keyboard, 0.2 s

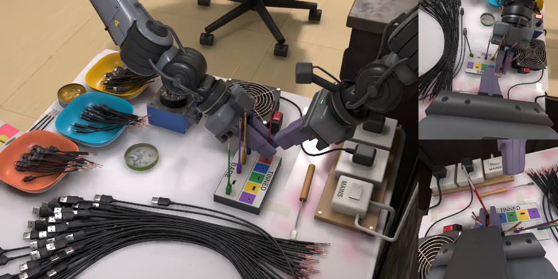R 97 730 721, 73 62 -30, -38 0 -92, 11. L 116 654 664, -60 76 25, 39 0 92, 0. Base. Camera 780, -1 70 71, 100 2 0

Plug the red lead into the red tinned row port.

R> x11
